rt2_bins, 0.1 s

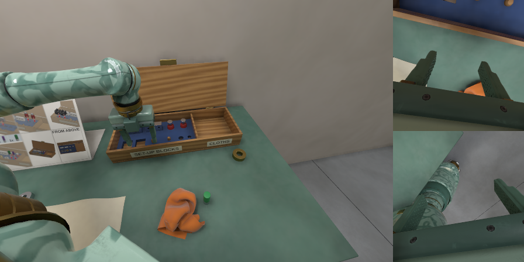R 297 -285 1107, 0 0 -100, 0 -100 0, 110. L 367 340 1001, -1 1 -100, 59 -81 -1, 70. Base. Head 26 43. Camera 153 36 1346, 66 32 -68, 43 -90 0

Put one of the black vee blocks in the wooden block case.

0 128 128 128 128 128 128 0 128 128 128 128 128 128 94 127 130 133 128 128
